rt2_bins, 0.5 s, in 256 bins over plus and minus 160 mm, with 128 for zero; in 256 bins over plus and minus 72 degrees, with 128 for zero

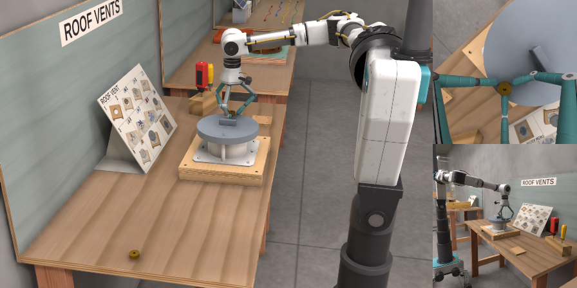R 461 -623 131, -1 1 -100, 91 42 0, 33, tips 0 -23 167, 20 11 167, -20 11 167. Base. Camera 134 1033 850, 20 -88 -43, -97 -23 0

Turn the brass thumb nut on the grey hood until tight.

0 128 128 128 128 127 230 207 128 128 128 128 128 128 128 128 128 128 128 128
